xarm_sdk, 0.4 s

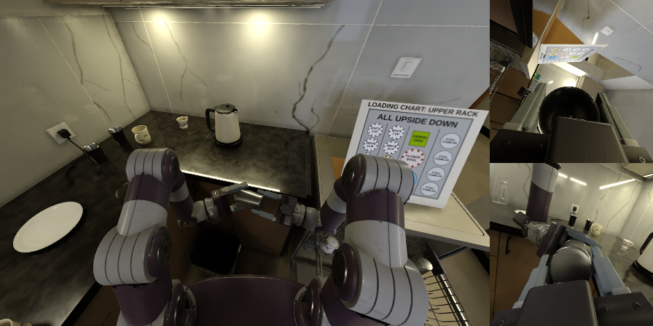R 348 -46 980, 32 95 6, 82 -31 48, 57. L 397 -6 957, 35 -93 9, 27 19 95, 71. Base. Head 0 43. Camera 25 -1 1467, 73 0 -68, 0 -100 0
right.set_servo_cartesian([347.9, -45.9, 980.2, 82.3, -61.3, 168.1])
right.set_gripper_position(519)
left.set_servo_cartesian([397.0, -6.0, 957.2, 84.8, 18.3, 19.0])
left.set_gripper_position(644)
base.move(0.0, 0.0, 0.0)
head.move(0.0, 43.0)

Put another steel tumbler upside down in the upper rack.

right.set_servo_cartesian([348.1, -45.4, 980.1, 82.4, -61.3, 168.0])
right.set_gripper_position(430)
left.set_servo_cartesian([397.1, -5.8, 957.3, 84.7, 18.3, 19.1])
left.set_gripper_position(850)
base.move(0.0, -0.1, 0.0)
